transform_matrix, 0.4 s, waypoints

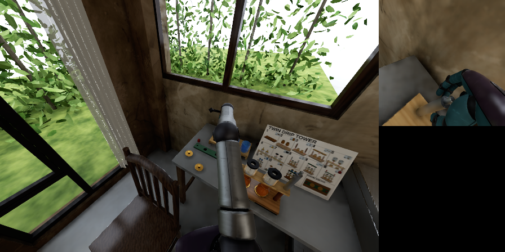R 795 -223 911, 0 0 -100, 93 -37 0, 33, tips 15 23 124, 23 70 125, 7 70 125, -10 40 66, -21 39 60. Base. Camera 29 141 1529, 78 -11 -62, -14 -99 0
matrix: 0.371 0.929 0.000 0.795 0.929 -0.371 0.000 -0.223 0.000 0.000 -1.000 0.911; gripper: 0.033; thumb: 0.015 0.023 0.124; index: 0.023 0.070 0.125; middle: 0.007 0.070 0.125; ring: -0.010 0.040 0.066; little: -0.021 0.039 0.060
base: 0.000 0.000 0.000

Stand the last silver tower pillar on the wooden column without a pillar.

matrix: 0.371 0.929 0.000 0.796 0.929 -0.371 0.000 -0.226 0.000 0.000 -1.000 0.867
